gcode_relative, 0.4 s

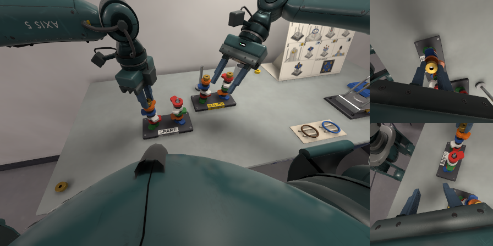R 394 -192 194, -29 50 -82, 87 50 0, 54. L 417 47 149, 0 -1 -100, 89 -46 1, 26. Base. Head -11 53. Camera 102 -15 427, 58 -12 -80, -20 -98 0

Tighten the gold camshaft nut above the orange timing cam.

T2 G91 G1 X0.3 Y-0.1 Z-1.1 A0.6 B-0.4 C-50.3 S0.0
